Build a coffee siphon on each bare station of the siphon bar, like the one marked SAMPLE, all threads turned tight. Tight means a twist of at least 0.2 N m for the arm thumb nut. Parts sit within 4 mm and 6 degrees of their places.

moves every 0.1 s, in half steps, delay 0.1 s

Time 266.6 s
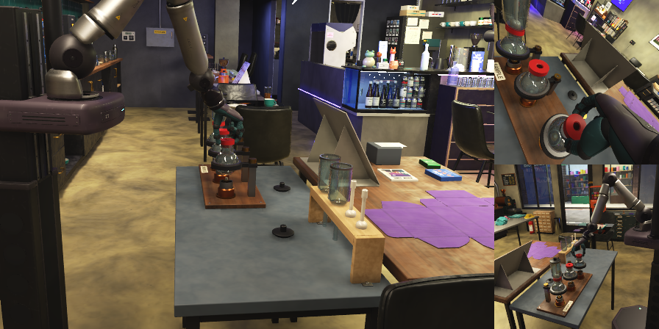C516 R485588636496600505580500560049t515516624i523580625m506580625r490541559l478541553e444458583

Rm500504500l501499504
Rl500500503
Rr500500502l500500503
hold
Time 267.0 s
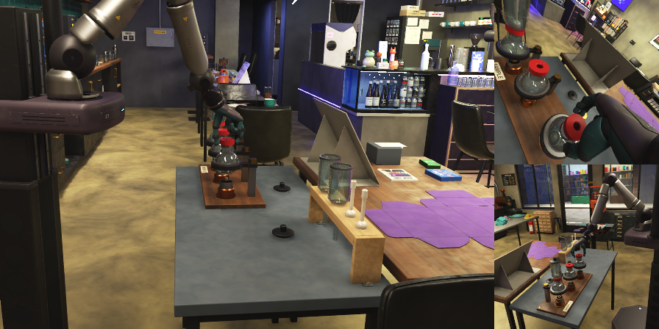C516 R485588636496600505580500560058t515510624i523583625m506584625r490541562l478540558e444458583

Rr500500502
Rr500500502l500500501
Rr500500502
Rr500500502
Rl501499501
R498490499t500493500i500507500m500507500r500499501
R498474499
R509460489500502500500
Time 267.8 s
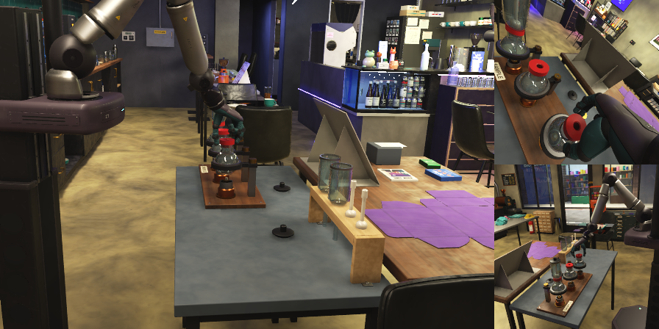C516 R485588637496600505580500560065t515507625i523587625m506587625r490540566l479539560e443457583

R529450473500506500500
R558454451498510499500
R585464435498512499500
R604474421498516499500
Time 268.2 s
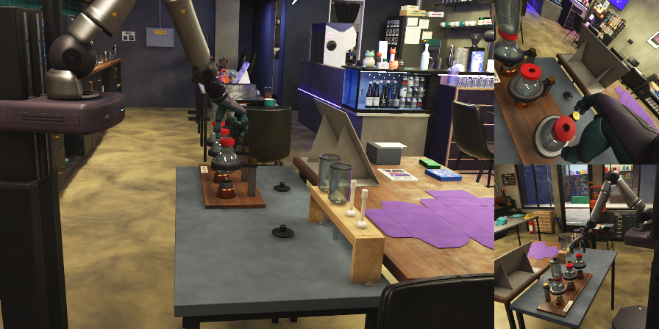C516 R491580632497600505582500557072t515503624i523590625m506590625r490540566l479539560e440453578

R611482416498518499500
R613486412498522499500
R612486414496522498500
R612488414496522498500
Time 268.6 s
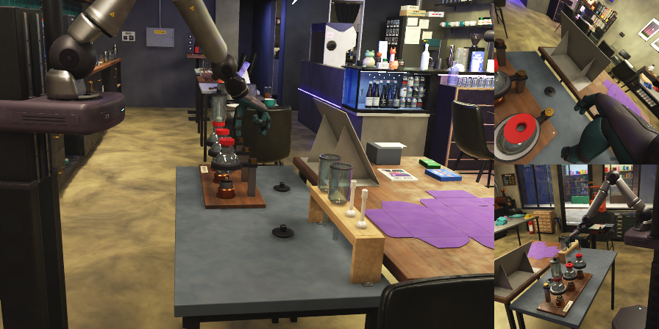C516 R509578618497600504588501548072t515503624i523590625m506590625r490540566l479539560e444455571

R614488415496522498500
R615488413496524498500
R615488413496524498500
R612490414497522497500
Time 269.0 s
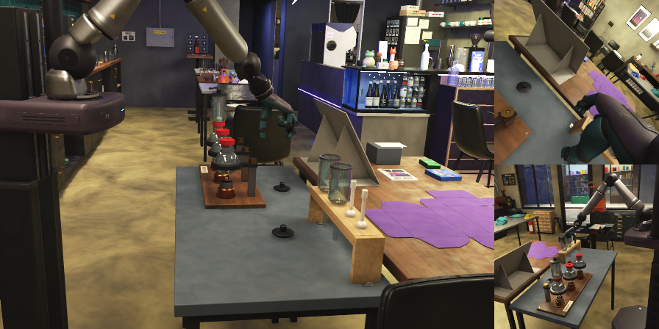C516 R529576604498600502593501536072t515503624i523590625m506590625r490540566l479539560e449460570

R612492414499520497500
R612496414499518497500
R609498415498516499500
R596506426498514499500
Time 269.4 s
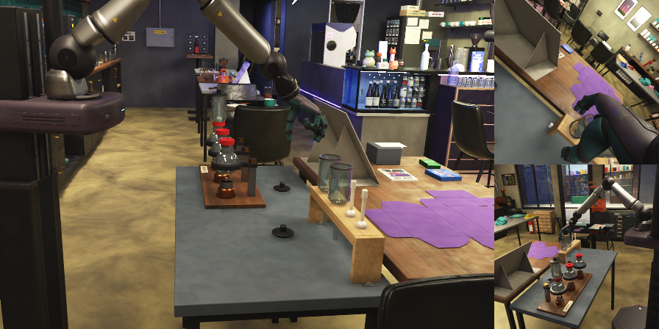C516 R548575590499600501597501525072t515503624i523590625m506590625r490540566l479539560e456468567

R573514443
R547518462
R525512478
R509506489
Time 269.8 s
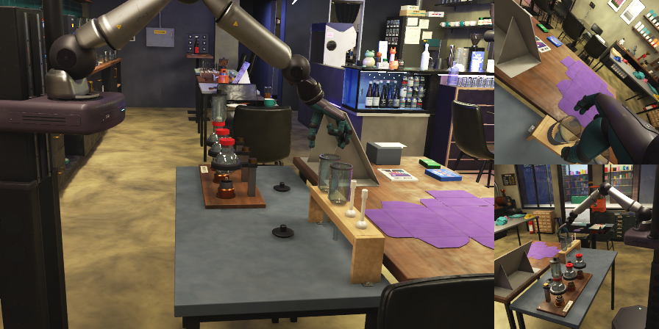C516 R560577581499600500598501520072t515503624i523590625m506590625r490540566l479539560e462475565

hold
R499500497
hold
hold
hold
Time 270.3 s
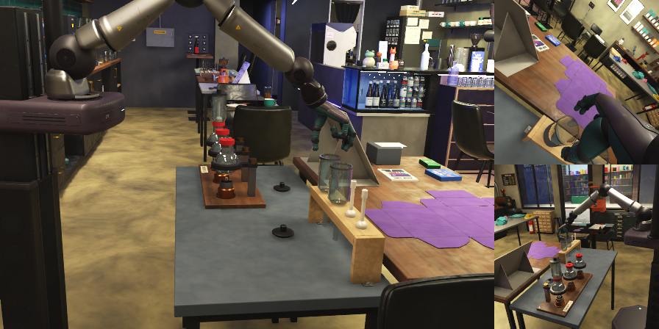C516 R561578580499600500598501520072t515503624i523590625m506590625r490540566l479539560e462476565

R498512499499500497500
R498528499
R498544499499502497500
R498548499
R498542499
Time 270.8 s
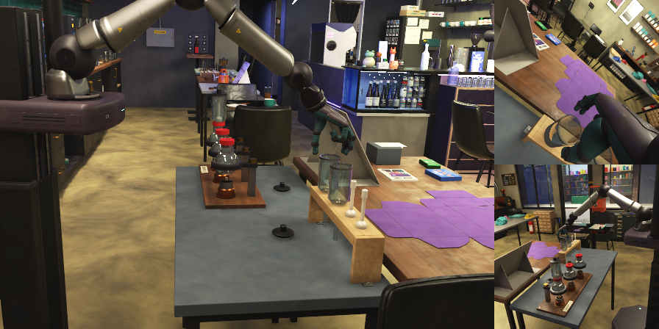C516 R561583580500600500598500519072t515503624i523590625m506590625r490540566l479539560e464479565

R498530499
hold
R497506497
hold
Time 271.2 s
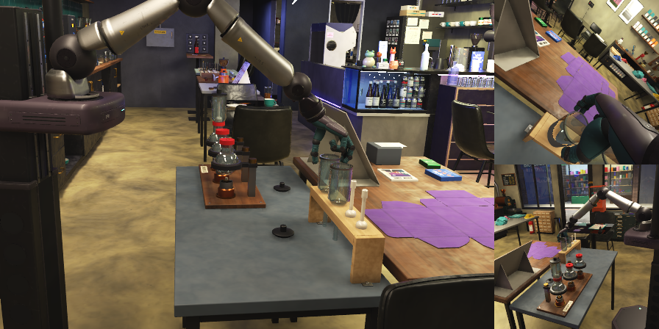C516 R561588581500600500598500519072t515503624i523590625m506590625r490540566l479539560e465482565

Ri500499500m500499500
Rt500505500i500497500m500497500r500500499l500500499
R498498499t500503500r499500500l500501500
Rt500507500i500496500m500497500l500500499
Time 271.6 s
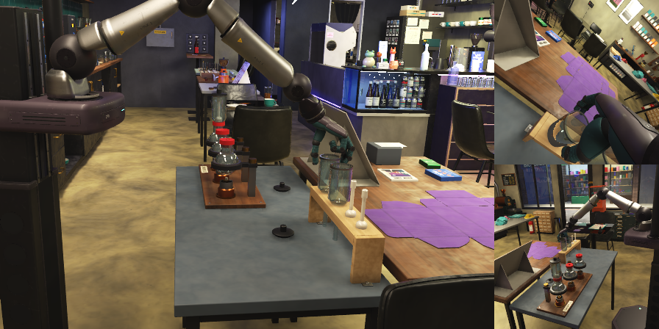C516 R561588580500600500598500519067t515506624i523588625m506588625r490540565l479539559e465482565

Rt500504500i500495500m500495500r500500501l500500501
Rt500504500i500494500m500495500
Rt500504500m500495500
Ri500499500m500499500l500500499
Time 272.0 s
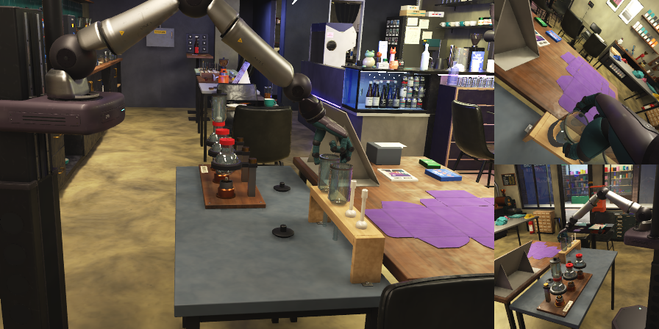C516 R561588580500600500598500519056t515511625i523582625m506582625r490540566l479539560e465482565

Rt501511499i500496500m500496499r500500498l500500498
Rt501520497i500491499m500492498r500500497l501500497
Rt501521497i499489499m500491498r500500497
Rt501519497i499488499m500489498r500500497l501501497
Rt501514498i499491499m500492499r500500497
Rt501511499i500493500m500494500r500500497l500500498
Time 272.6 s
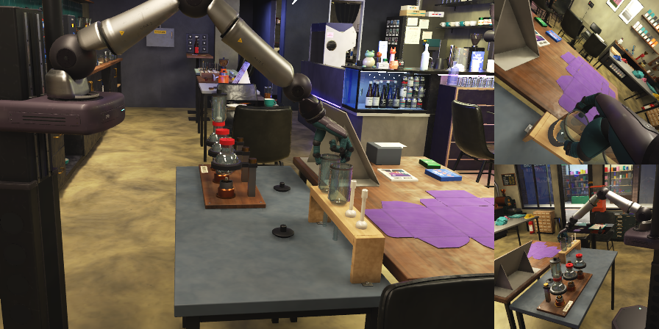C516 R561588580500600500598500519052t515514624i524581625m506581625r490540562l479540556e465482565

Rt500509500i500495500m500496500r500500497l500500498
Rt500507500i500496500m500497500l500500498
Rt500505500r500501498l500501498
R496492498i499497500m500498500r500502499l500501499
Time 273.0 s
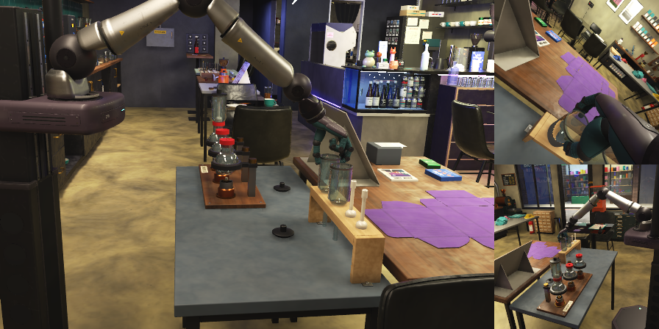C516 R561588580501600500598500519054t515512625i524581625m506581625r490540559l479540553e465482565

R498480499r500502500l500500501
R498456499t501507499i499496499m500497499
R499430497t501508499m500496499e481464509
R497404497i500495499r499500499l500501499e471452511
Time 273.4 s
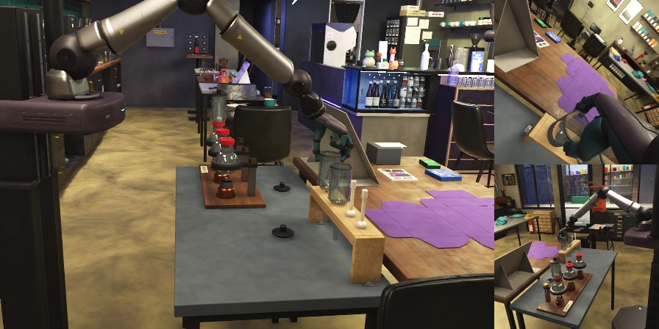C516 R561583580501600500598500519054t515512624i523581625m506581625r490542559l478540554e463478565

R496382498i500495500
R498368499i500496500
R497360501t500507500m500497500
R483374514500498500500
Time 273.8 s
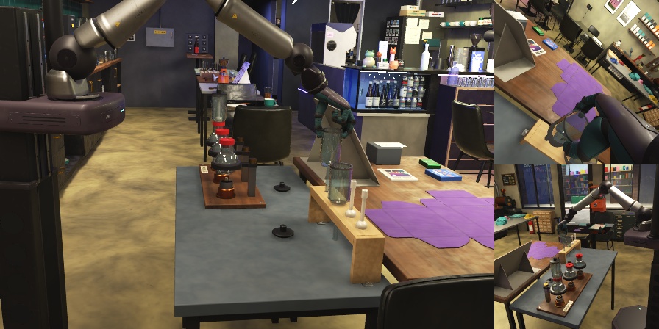C516 R561563580501600500598499519054t515512624i524581625m506581625r490542558l478541553e457469567

R458402547500494500500t500506500r500500501
R431434577500490500500l501499501
R416456596500486500500
R410464600500484500500t500507499
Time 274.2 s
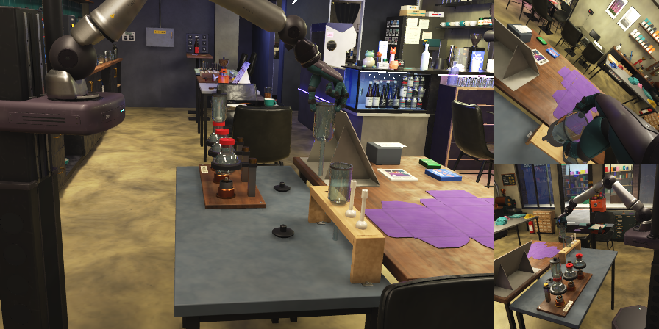C516 R553550591501600500597499523054t515512625i524581625m506581626r490542559l478540553e447458571

R409470602500482500500
R409470602500482500500
R409472602502480501500
R409472602500478500500t501506500m500498499
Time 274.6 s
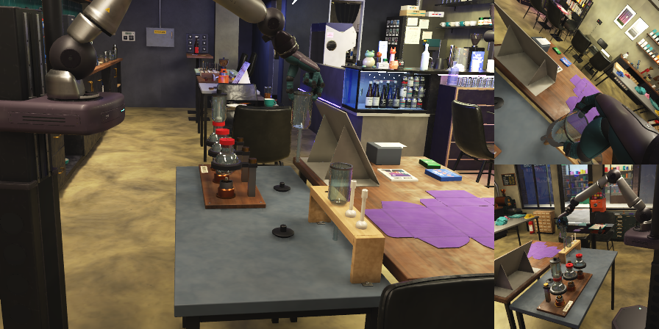C516 R538545608501600500594499533054t515512624i524581625m506581626r490542559l479540554e437451576

R409472602500478500500i499497500
R409474602500478500500r500500501
R411472603502478501500t500507500
R409472602502478501500t500508500i500495500m500497500r500500499
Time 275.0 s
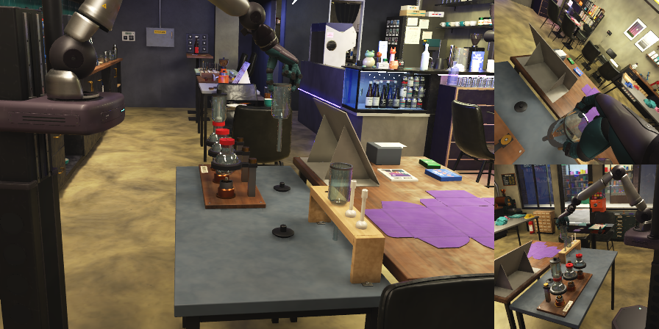C516 R524541626502600500589499545054t516512624i523581625m506581625r490542560l479540554e428446580

R409472602500478500500t500509500m500496500l500501499
R409474602500478500500t500509499r500501498
R409472602500478500500r500501498l500501498
R409474602499478502500t500508499
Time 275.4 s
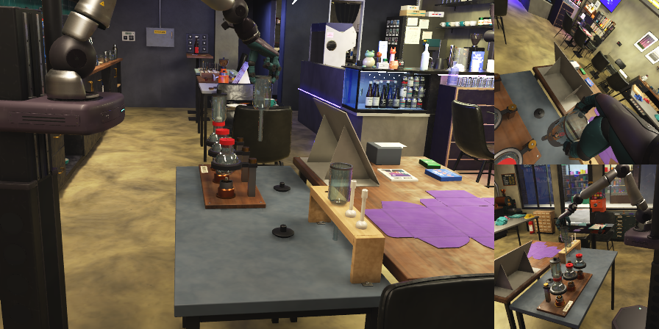C516 R509537643502600500583499556054t515512625i524581626m506581626r490542558l478541552e421443584

R409474602500478500500t500507499
R409476602500480500500t500506499i499496499m500497499l501500501
R409476602502482501500t500506500r500500501
R410478600502484501500i499497500r500499502l501499502
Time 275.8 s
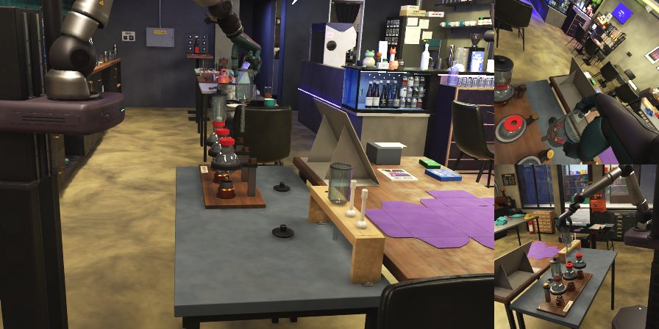C516 R494533661501600500576499565054t515512624i523581625m506581625r490542557l479541552e415442588

R414484597502486501500t500506500m501498500
R425494585500488500500t500507500
R443504565t500509499i500495499m500497499
R463510540m500496499r500501499l500500499
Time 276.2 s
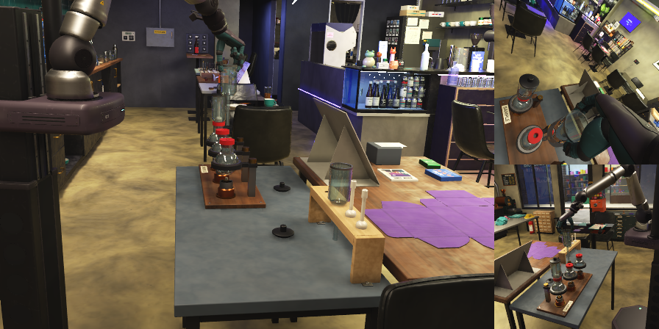C516 R482532676501600500571499571054t515512625i523581625m507581625r490541559l479540554e412442593

R478508521l500501499
Rt501508499i499496500
Rt501507499m500497499
Rt501507500m500498500
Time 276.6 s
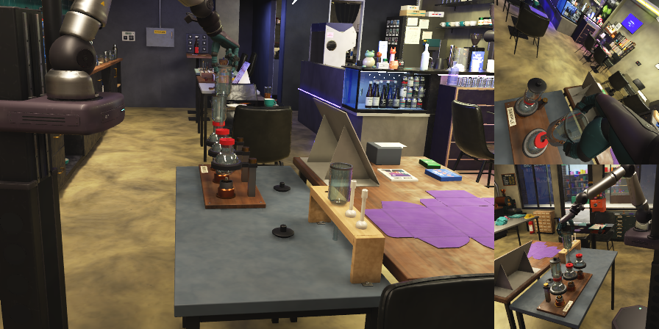C516 R479533679501600500571499571054t515512624i523581625m507581625r490542558l478541553e411443595

Rt500506500l500499501
Ri500496500r500499501
Rt500507500
Rm500497500
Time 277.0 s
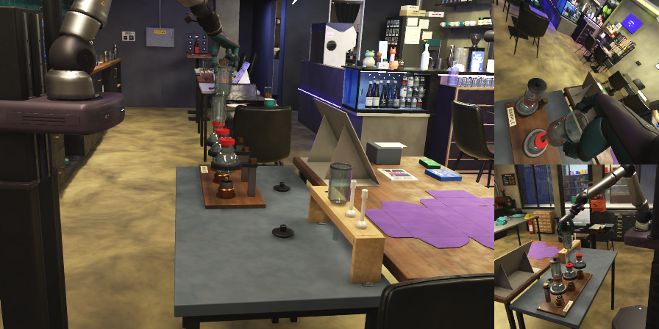C516 R479533679501600500571499571054t515512624i524581625m506581625r490542559l478540554e411443595

Rm500497499r500501499
Rt500508499l501501499
hold
R496500498
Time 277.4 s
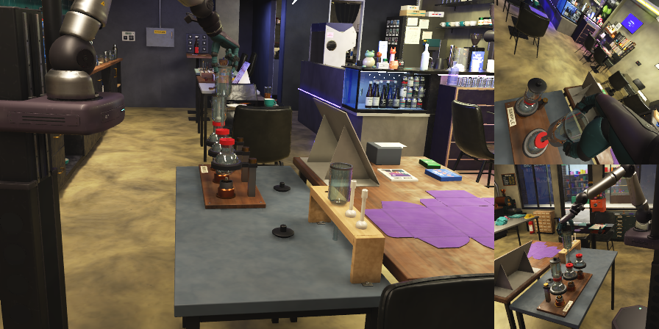C516 R479533679501600500571499571054t515512624i524581625m506581625r490542558l479541553e411443595

R499508497i499495500m500496500
R499516497t501507500
R500520496
R499518497i500496499m500497499
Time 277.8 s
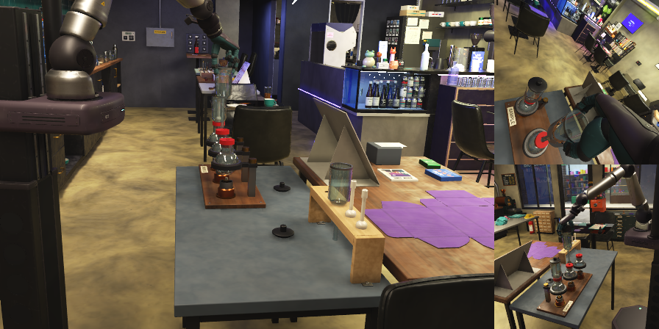C516 R480535679501600500570499571054t515512625i523581626m506581625r490542558l479541553e411443595

R497520497
R497524497t500507499l500499501
R496536498r500499501
R498546499t500508499i499496500
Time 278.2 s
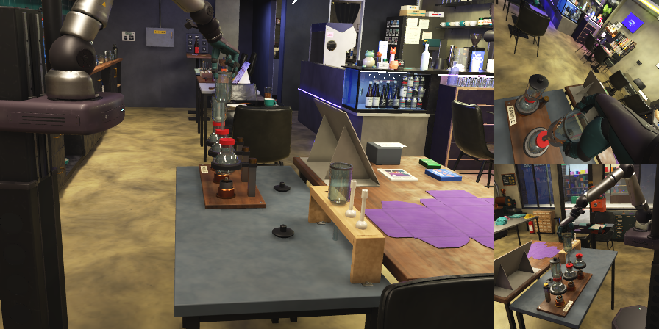C516 R480540679501600500571499571054t515512624i524581625m506581625r490542558l479540553e412444597

R498560499
R499568497t501507500r500500499
R497574497
R497572497
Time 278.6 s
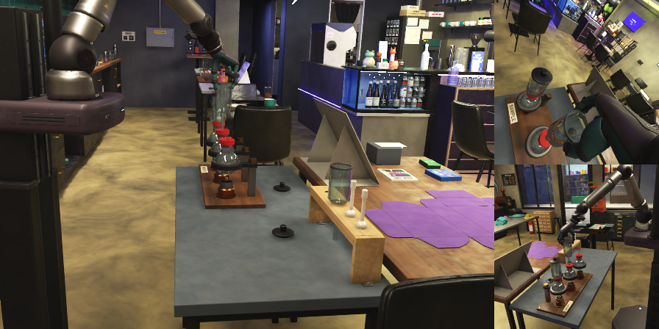C516 R480551679501600500571499571054t516512624i523581625m506581625r490542558l479540554e415447602

R497564497
R496554498
R498538499t500508500l500501499
R496526498r499501499
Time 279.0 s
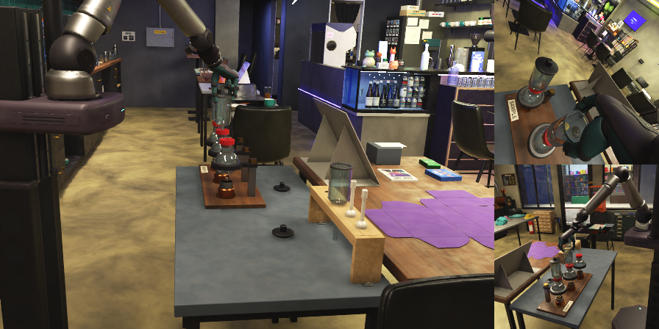C516 R479561679501600500571499571054t516512625i523581625m506581625r490542558l478541553e418451606

R499516497t500508499
R497512497t500506500i500496500
Rt500502500i500499500m500499500r501500500
Rt500499500i500501500m500501500r501499501
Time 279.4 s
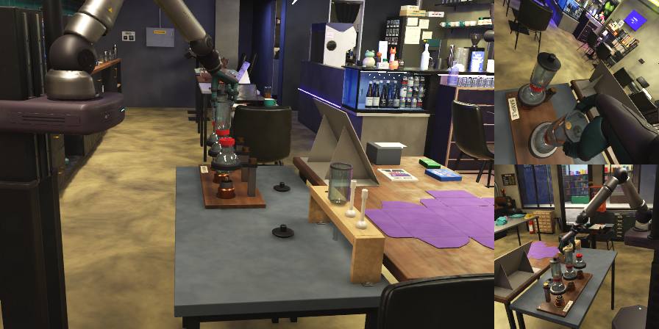C516 R480563679501600500570499571055t515511625i524581625m506581625r490542558l478541553e418452607

Rt500497500i500503500m500504500
Rt500495500i500505500m500505500
Rt500494500i500506500m500506500r500500502l501498502
Rt500496500r499500504l500499504
Rm500502500
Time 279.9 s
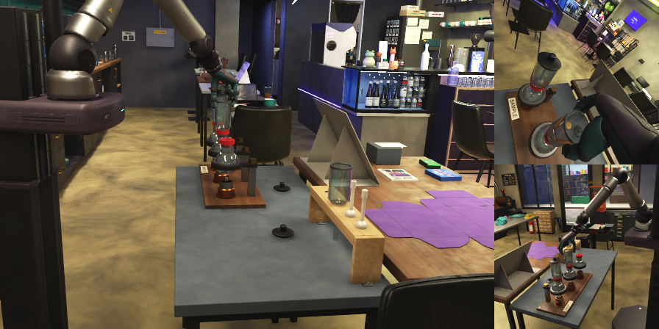C516 R479564679501600500571499571066t515506625i524587625m506587625r491541560l479540554e418452608

Rr499500503l500500503
Rr500500502
Rr500500502l500500502
Rr500500502
Rt500501500
Rr500499501l501499501
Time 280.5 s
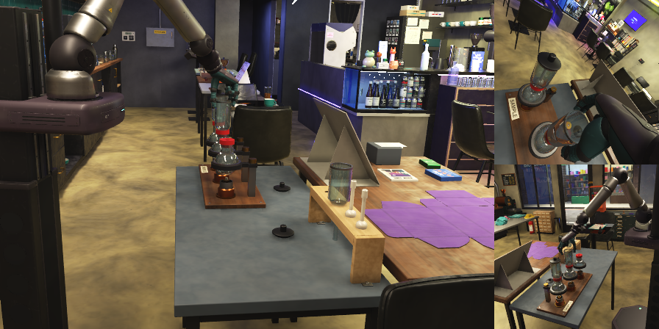C516 R479564679501600500571499571068t515505625i524588625m506588625r490541565l478539559e418452608

hold
R499490497r500499501
R499478497
R499458497
R496442498
R496442498
